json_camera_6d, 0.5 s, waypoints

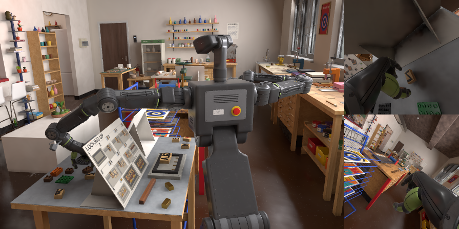R 381 -151 1796, -13 71 69, -21 -70 68, 37, tips 15 11 124, 15 82 126, 6 44 74, -10 40 66, -22 40 59. L -430 251 1340, 4 90 43, -99 8 -8, 42, tips 15 -7 125, 15 -86 126, 6 -43 74, -10 -40 66, -21 -39 59. Base. Camera 657, -2 -96 -26
{"right": {"position": [0.381, -0.151, 1.796], "rotation": [-0.969, 0.058, -0.240, -0.210, -0.704, 0.678], "gripper": 0.037, "thumb": [0.015, 0.011, 0.124], "index": [0.015, 0.082, 0.126], "middle": [0.006, 0.044, 0.074], "ring": [-0.010, 0.040, 0.066], "little": [-0.022, 0.040, 0.059]}, "left": {"position": [-0.430, 0.251, 1.340], "rotation": [0.102, 0.424, -0.900, -0.994, 0.080, -0.075], "gripper": 0.042, "thumb": [0.015, -0.007, 0.125], "index": [0.015, -0.086, 0.126], "middle": [0.006, -0.043, 0.074], "ring": [-0.010, -0.040, 0.066], "little": [-0.021, -0.039, 0.059]}, "base": [0.000, 0.000, 0.000]}

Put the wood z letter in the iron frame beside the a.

{"right": {"position": [0.381, -0.151, 1.796], "rotation": [-0.969, 0.058, -0.240, -0.210, -0.704, 0.678], "gripper": 0.037, "thumb": [0.015, 0.012, 0.124], "index": [0.015, 0.083, 0.126], "middle": [0.006, 0.044, 0.074], "ring": [-0.010, 0.040, 0.066], "little": [-0.021, 0.040, 0.059]}, "left": {"position": [-0.408, 0.277, 1.356], "rotation": [0.092, 0.424, -0.901, -0.995, 0.075, -0.066], "gripper": 0.042, "thumb": [0.015, -0.007, 0.125], "index": [0.015, -0.086, 0.126], "middle": [0.005, -0.043, 0.074], "ring": [-0.010, -0.040, 0.065], "little": [-0.021, -0.039, 0.059]}, "base": [0.000, 0.000, 0.000]}
